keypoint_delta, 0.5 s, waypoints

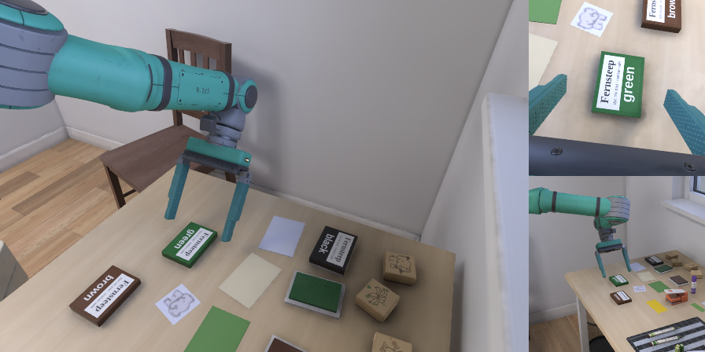R -140 471 477, -29 77 -56, -89 0 46, 128. Camera 1261, -1 59 80, 100 1 0

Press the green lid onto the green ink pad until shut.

R484499497500500500501500500
